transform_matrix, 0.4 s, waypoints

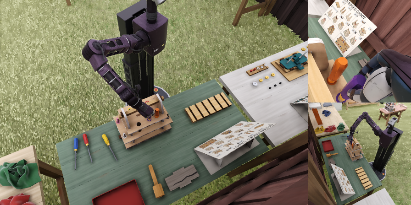R 415 -371 312, -2 20 -98, 98 21 2, 12, tips 13 22 104, 13 54 105, 6 38 53, -8 36 47, -19 35 43. Base. Camera 783 -704 1300, -35 35 -87, 69 72 1
matrix: -0.207 0.978 -0.018 0.415 0.958 0.206 0.198 -0.371 0.198 0.024 -0.980 0.312; gripper: 0.012; thumb: 0.013 0.022 0.104; index: 0.013 0.054 0.105; middle: 0.006 0.038 0.053; ring: -0.008 0.036 0.047; little: -0.019 0.035 0.043
base: 0.000 0.000 0.000

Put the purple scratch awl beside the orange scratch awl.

matrix: -0.207 0.978 -0.017 0.415 0.958 0.206 0.197 -0.371 0.196 0.024 -0.980 0.294; gripper: 0.000; thumb: 0.013 0.033 0.101; index: 0.014 0.041 0.102; ring: -0.009 0.036 0.047; little: -0.018 0.035 0.043
